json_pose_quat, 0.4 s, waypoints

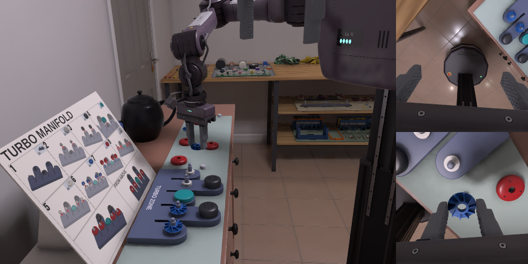R 373 -338 96, -1 0 -100, 25 -97 0, 38. L 505 86 436, 0 0 -100, 0 -100 0, 110. Camera 861 425 475, -51 -79 -35, -83 56 -5
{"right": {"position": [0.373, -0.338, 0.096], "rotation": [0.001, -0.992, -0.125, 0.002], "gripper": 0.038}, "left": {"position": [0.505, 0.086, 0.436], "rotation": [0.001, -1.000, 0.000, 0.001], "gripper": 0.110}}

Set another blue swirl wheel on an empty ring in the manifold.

{"right": {"position": [0.446, -0.276, 0.086], "rotation": [0.001, -0.992, -0.125, 0.001], "gripper": 0.033}, "left": {"position": [0.506, 0.086, 0.436]}}
